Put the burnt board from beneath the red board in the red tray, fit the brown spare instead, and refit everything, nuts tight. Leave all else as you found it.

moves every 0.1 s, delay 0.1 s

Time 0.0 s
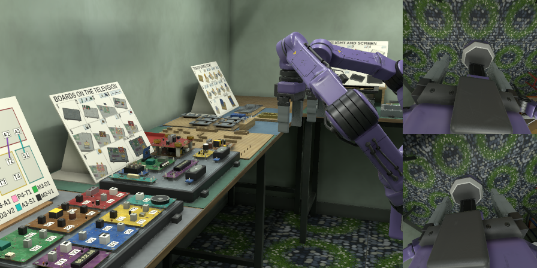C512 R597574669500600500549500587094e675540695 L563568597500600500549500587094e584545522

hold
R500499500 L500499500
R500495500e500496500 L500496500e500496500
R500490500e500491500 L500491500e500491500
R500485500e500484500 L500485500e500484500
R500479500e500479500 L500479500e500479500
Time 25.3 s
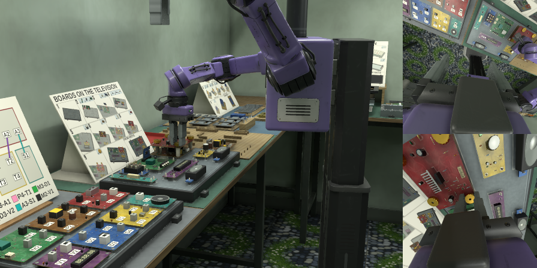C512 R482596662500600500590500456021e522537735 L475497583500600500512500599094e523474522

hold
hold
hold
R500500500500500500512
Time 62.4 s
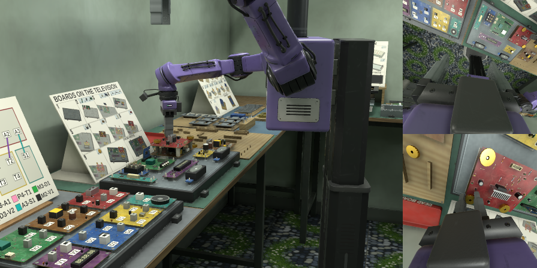C512 R471596697501600500528500404021e537535747 L475497584500600500512500599094e523474522

R497500498499448500500
R497500497499468500500
hold
hold
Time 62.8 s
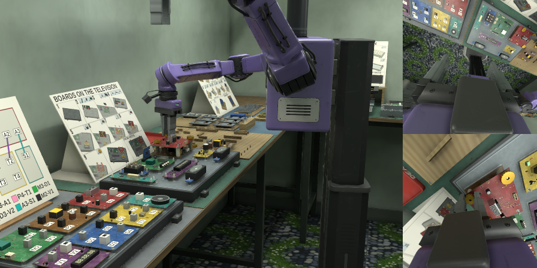C512 R471596697501600501574500433021e537536747 L475497584500600500512500599094e523474522

hold
hold
R498500497499500501512
hold
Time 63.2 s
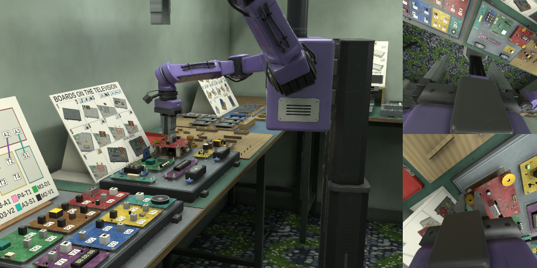C512 R471596697501600501576500435021e537536747 L475497584500600500512500599094e523474522

R498500497
hold
R500500500500503500500e500505499
R501500501500516500500
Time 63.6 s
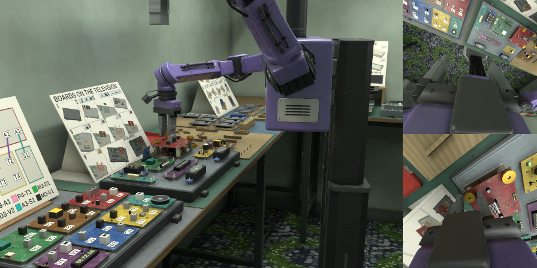C512 R470596696500600500576500435033e537537747 L474498583500600500512500599094e523474522

R500500501500533500500
R500500500500553500500
R500500499500568500500e498493500
R500500499500577500500
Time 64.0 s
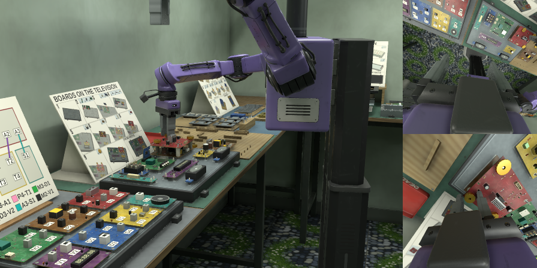C512 R470596696500600500548500413033e537537747 L475498583500600500512500599094e523474522

R500500500500581500500e498493500
R500499500500582500500
R500500500500583500500e500494501
R500500500500583500500
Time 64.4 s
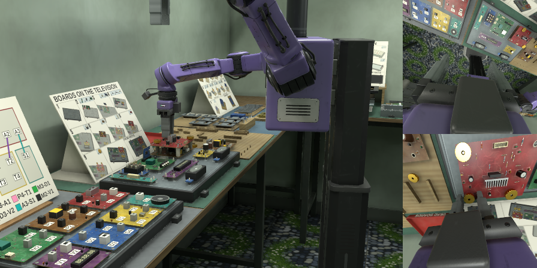C512 R470596696500600500465500406033e537534747 L475498583500600500512500599094e523474522

R500500500500583500500e499495500
R500500500500583500500
R500500500500583500500
R500500500500583500500e499494500
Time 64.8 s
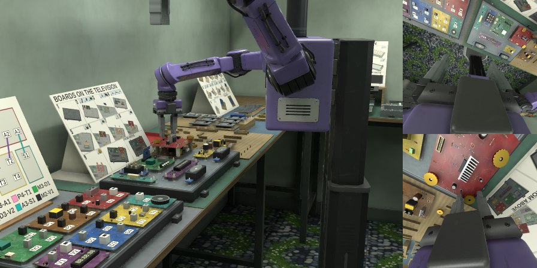C512 R470596696500600500405500469033e537532747 L475498583500600500512500599094e523474522

R500500500500583500500
R501500500500583500500
R500500500500583500500e499493500
R500500500500583500500
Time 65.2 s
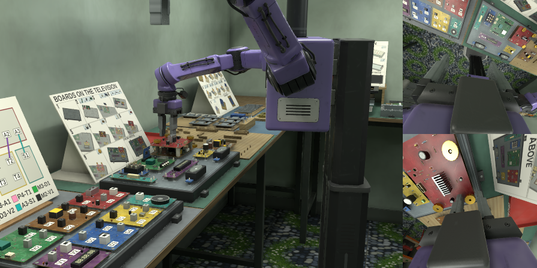C512 R470596696500600500417500555033e536530747 L475498583500600500512500599094e523474522

R500500500500583500500
R500500500500583500500e500494500
R500500500500583500500
R500500500500583500500
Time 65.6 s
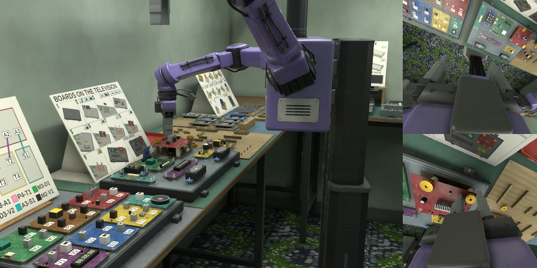C512 R470596696500600500491500600033e536527747 L475497583500600500512500599094e523474522

R500500500500583500500e498493499
R500499500500583500500
R500499500500581500500
R500499500500573501500e500493500
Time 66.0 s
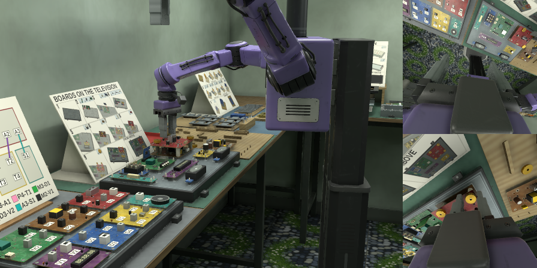C512 R470596696500600500572499569033e535525746 L475498583500600500512500599094e523474522

R500500500500562500500
R501500500500542500500
R500500500500523500467
hold
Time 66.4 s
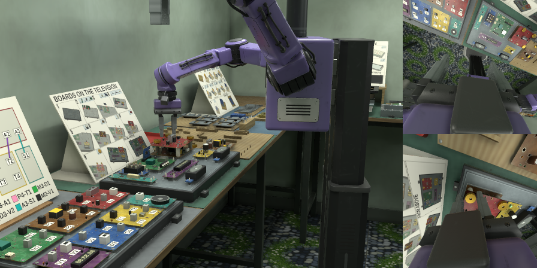C512 R470596696500600500599500512032e535522746 L475498583500600500512500599094e523474522

hold
hold
R499500500500497500500
R499500500500484500500
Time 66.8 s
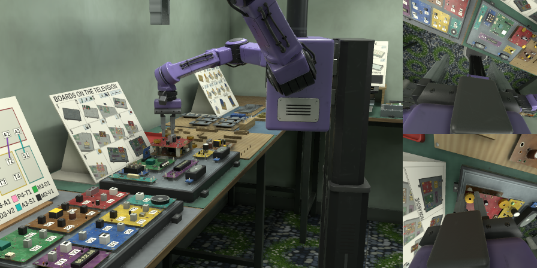C512 R471596696500600500600500507021e535522746 L475497583500600500512500599094e523474522

R499500500500467500500
R499500500499447500500e501508501
R499500500499432500500
R499500499499422500500
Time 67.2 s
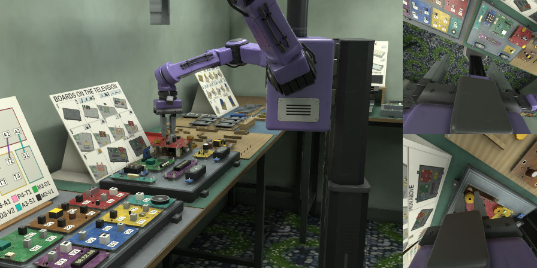C512 R471596696500600500591500541021e535522746 L475497583500600500512500599094e523474522

R499500499500418500500e501509502
R498500499500416500500
R498500499500416500500e502512500
R498500499499416500500
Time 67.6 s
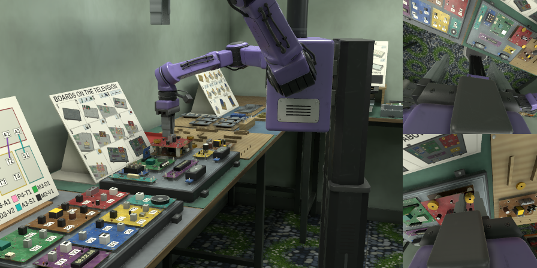C512 R471596696500600500527500596021e536525747 L475497584500600500512500599094e523474522

R498500499499416500500
R498500498499416500500e502508501
R498500498499416500500
R498500498499416500500e501510500
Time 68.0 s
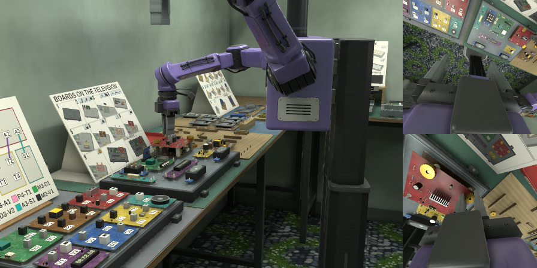C512 R471596696500600500442500582021e536528747 L475497584500600500512500599094e522474522

R498500498499416500500
R499500498499416500500e503510501
R499500497499416500500
R499500497499415500500
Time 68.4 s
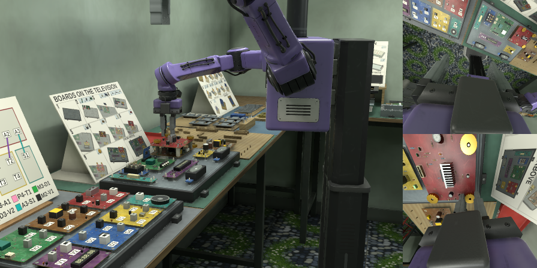C512 R471596697500600501400500506021e536530747 L475497584500600500512500599094e523474522

R499500497499415500500e500509499
R499500497499415500500
R500500497499416500500
R500500498500416500500e501510499
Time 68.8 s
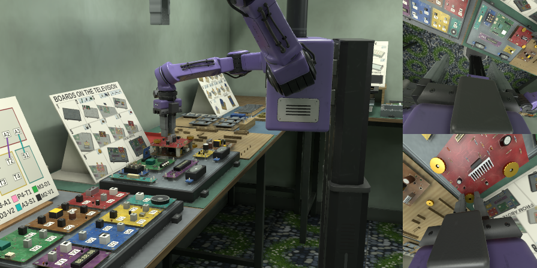C512 R470596697500600500434500425021e537533747 L475497584500600500512500599094e523474522

R500500498500416500500
R500500498500416500500
R500500498500418500500e501509499
R500500498500425500500
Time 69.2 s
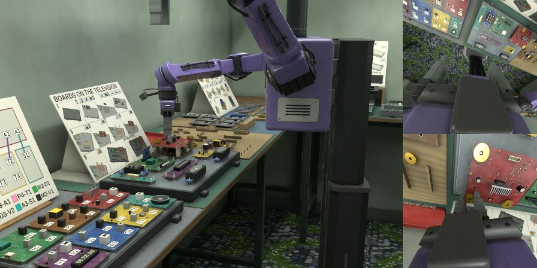C512 R470596696500600500517500401021e537535747 L475497584500600500512500599094e523474522

R500500499500436500500
R500500499500457500500
R500500499500476500500
hold
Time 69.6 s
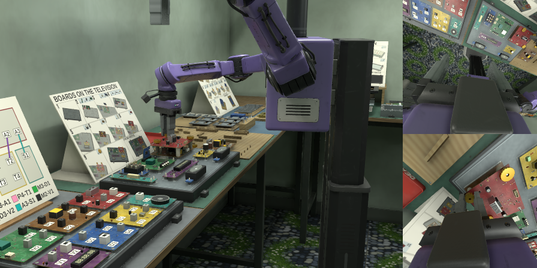C512 R470596696500600500573500431021e537537747 L475497583500600500512500599094e523474522

hold
hold
hold
R500500499500500499512
hold
